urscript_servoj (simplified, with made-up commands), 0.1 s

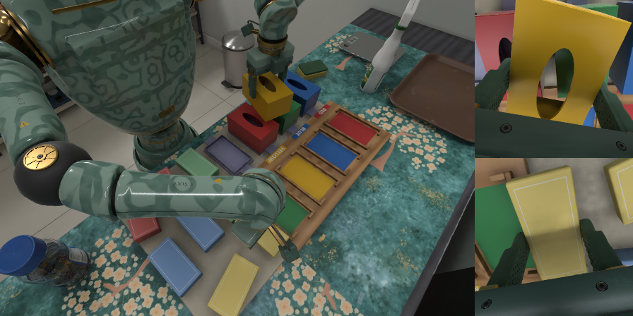R joints 94 12 -95 58 -114 90 17, 615 -67 70, 1 12 -99, 5 -99 -11, 57. L joints 100 58 -87 134 128 -112 96, 375 219 164, -1 0 -100, 29 96 -1, 82. Torso joints 265. Base. Camera 701 -209 609, -41 38 -83, 71 71 -2
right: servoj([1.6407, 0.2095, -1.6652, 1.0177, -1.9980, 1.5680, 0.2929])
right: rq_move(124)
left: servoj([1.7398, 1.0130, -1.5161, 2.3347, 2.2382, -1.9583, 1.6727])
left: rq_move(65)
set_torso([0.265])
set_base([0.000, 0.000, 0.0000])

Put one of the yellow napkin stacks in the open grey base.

right: servoj([1.6961, 0.2745, -1.6752, 1.2116, -2.0246, 1.6176, 0.4133])
right: rq_move(142)
left: servoj([1.7401, 1.0138, -1.5162, 2.3361, 2.2383, -1.9583, 1.6733])
left: rq_move(88)
set_base([0.000, 0.000, 0.0002])
